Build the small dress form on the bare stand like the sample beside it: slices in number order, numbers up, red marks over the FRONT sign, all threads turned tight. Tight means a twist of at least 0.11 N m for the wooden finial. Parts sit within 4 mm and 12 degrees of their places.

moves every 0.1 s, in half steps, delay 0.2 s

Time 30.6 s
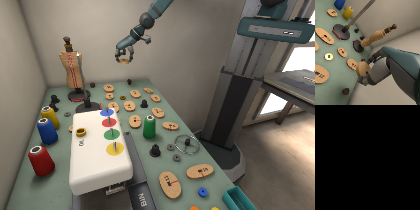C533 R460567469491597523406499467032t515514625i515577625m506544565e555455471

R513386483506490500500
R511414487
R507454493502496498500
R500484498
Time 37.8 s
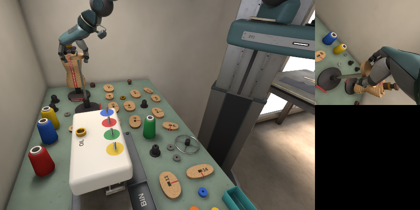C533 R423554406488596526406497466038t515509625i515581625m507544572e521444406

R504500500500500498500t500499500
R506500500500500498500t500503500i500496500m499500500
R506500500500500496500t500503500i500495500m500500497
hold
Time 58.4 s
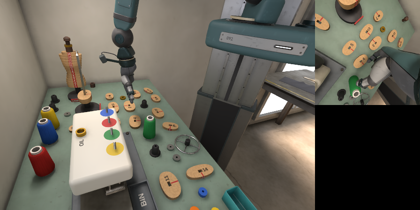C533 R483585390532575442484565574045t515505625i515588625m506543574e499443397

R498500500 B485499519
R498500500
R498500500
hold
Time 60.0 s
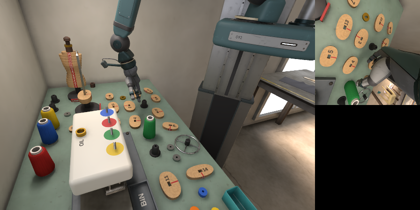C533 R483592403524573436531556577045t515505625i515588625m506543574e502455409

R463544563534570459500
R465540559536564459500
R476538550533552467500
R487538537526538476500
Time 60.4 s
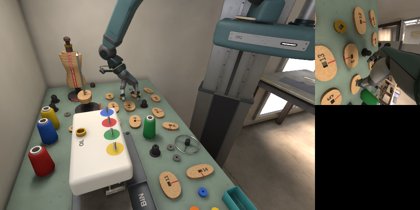C533 R476602417514580442580525554045t515505625i515588625m506543574e499479418

R494524520515520487500
hold
hold
hold
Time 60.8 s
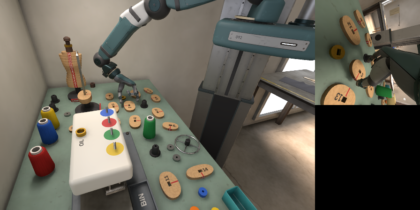C533 R473609426515587453595500531045t515505625i515588625m506543574e503502421

R498512500
R498524500t500504500i500496500
R500528500
R500524500i500495500
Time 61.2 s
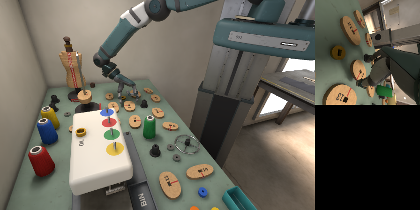C533 R472610426515587453595500530045t515505625i515588625m506543574e503504421

R500514500t500503500i500495500
Rt500503500i500495500
Rt500503500i500495500
Rt500503500i500495500
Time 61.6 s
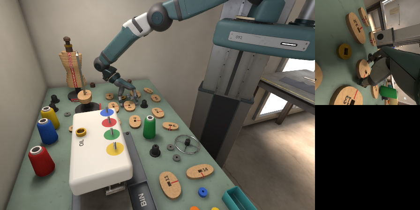C533 R473615426515587453595500531039t515509625i515583625m506543574e505512420

Rt501500500i501498500
Rt501505500i501495500m500500499
Rt501506499i501494499m500500497
Rt500508499i500493499
Rm500500497
R500500502m500500497
Rt500507500m500500497
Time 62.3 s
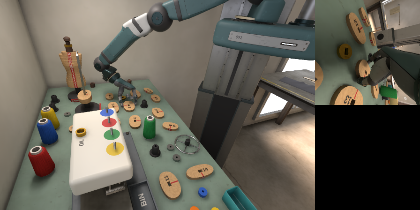C533 R472615426515587453595500531035t515511624i515578625m506543572e505512420

Rm500500497
hold
Rm500500497
R500484498498496502500
R497456494493490507500
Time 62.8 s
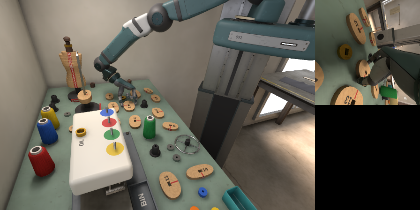C533 R472615426515587453595500531035t515511624i515578625m506543568e505512420

R489432483484476519500m500501498
R484424471473458532500
R483424460467442539500
R484432455466434541500
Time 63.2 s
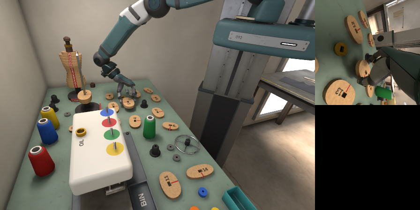C533 R471607425513585449592508538035t515511624i515578625m506544565e501496421

R484436455470432542500
R484438456475430540500
R484438456477428538500
R484436456481426539500
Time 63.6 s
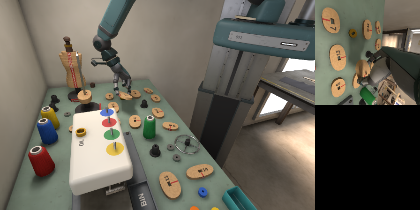C533 R467592415515576437559544567035t515511624i515578625m506544564e500468416

R484434455485424537500
R484430455489424537500
R482428454493424536500
R480426452495422536500
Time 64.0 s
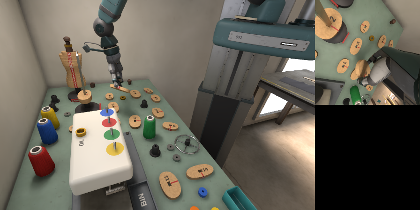C533 R464578405528573438503564577035t515511624i515578625m506544564e504449409

R480426450499422534500
R478424448503422534500
R480424446505422535500
R483426444509422533500
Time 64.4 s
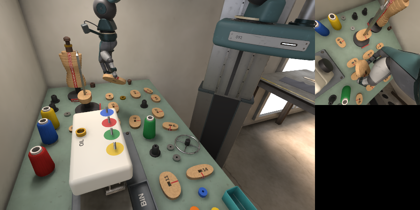C533 R460563396539580455446559560035t515511624i515578625m506544564e512434402

R485428445511424533500
R487430445515424533500
R489430445517424534500
R491432445521426534500
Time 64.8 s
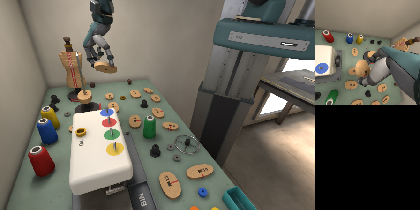C533 R456548386535592483410538521035t515511624i515578625m506544564e521422396

R494440451521434532500
R497452462518448526500t499507500i501493500
R498468474513466517500
R499486486505484508500
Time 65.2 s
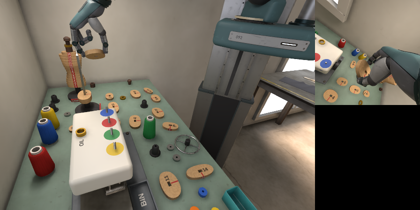C533 R453534377513599511405516474035t515511624i515578625m506544564e532413391

hold
hold
hold
B502500496
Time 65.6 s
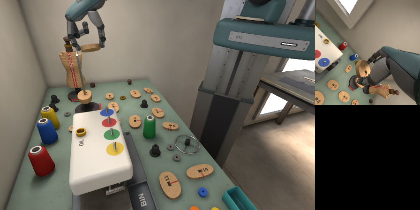C533 R452530374503598518409510460035t514511625i515578626m506544564e535411390

B508500486
B516500473
B525499463
R496502498 B533499455
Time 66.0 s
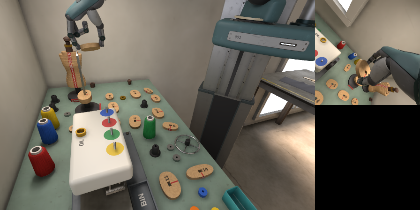C533 R450530378504598517407510464035t514511625i515578626m506544564e534411390

B539499448
R498500502 B542499440
R500500502 B543499434
B543499432
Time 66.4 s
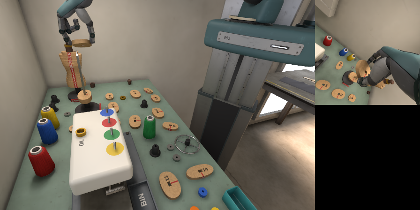C533 R439530388507598517403510480035t514511625i515578626m506544564e524411388

Rt501507499 B542499434
B539499438
B533500446
R500500502500500500500 B526500457
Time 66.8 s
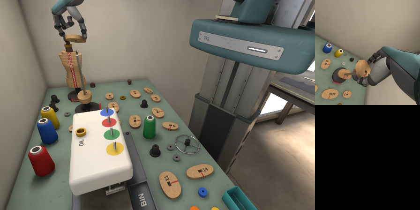C533 R427530404510598515401510501035t514511624i515578626m506544564e511411386

B518500469
B509501483
R502498498
hold
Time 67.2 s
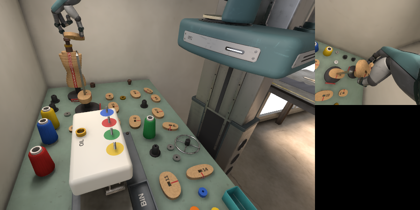C533 R422530413512598514401510512035t514511624i515578626m506544564e502411386

hold
hold
hold
hold
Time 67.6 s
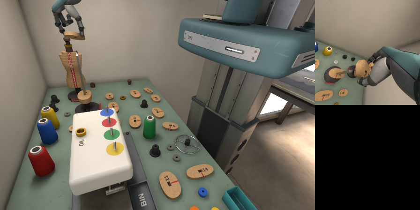C533 R423530413512598514401510512035t515511624i515578626m506544564e502411386

hold
hold
hold
R503506492510488505500 B500500500
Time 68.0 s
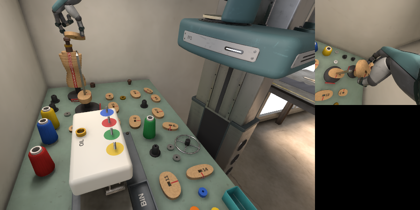C533 R423530414512598514401510512035t515511624i515578626m506544564e502411386

R507514487517474507500
R509518483523468510500t502507500
R508518481523468510500
R508516481523470510500
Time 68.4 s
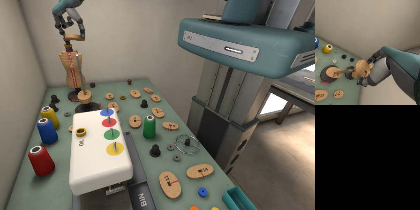C533 R423532412506597523400506501035t515511624i515578626m506544564e502411385

R507518483523472510500
R509518483525472510500
R507516483523474508500
R505510488516484505500
